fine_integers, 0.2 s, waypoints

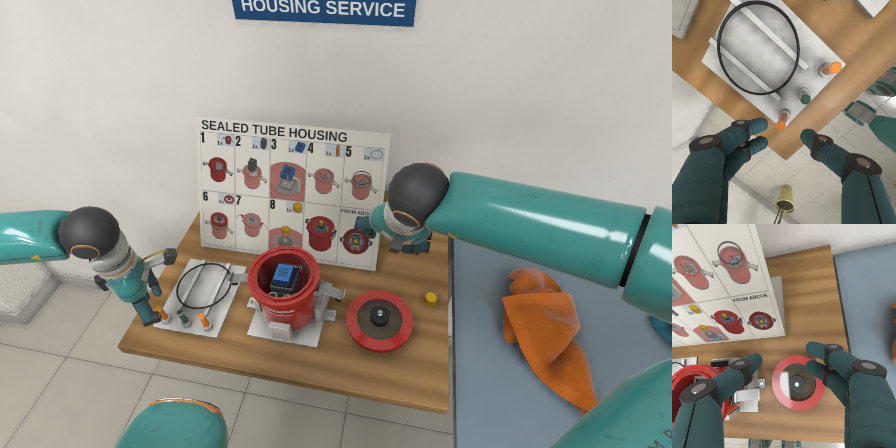R 512 -227 197, 47 8 -88, -10 -98 -15, 47, tips 0 -33 146, 12 32 146, -12 31 146. L 402 207 83, 10 6 -99, -83 -55 -11, 35, tips 0 27 146, 12 -25 147, -12 -26 147. Base. Camera 77 -198 702, 67 10 -74, 12 -99 -3
51180,-22668,19674,-29281,1996,-7213,4702,0,-3261,14562,1151,3162,14637,-1152,3140,14632,40205,20655,8264,-26784,14453,-854,3528,0,2683,14559,1151,-2550,14661,-1152,-2560,14696,0,0,0

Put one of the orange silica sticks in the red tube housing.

51889,-25470,19433,-29001,-1803,-8169,4758,0,-3258,14568,1151,3155,14637,-1152,3163,14632,40219,20672,8271,-26807,14439,-869,3568,0,2714,14566,1152,-2536,14695,-1151,-2598,14704,13,-12,2
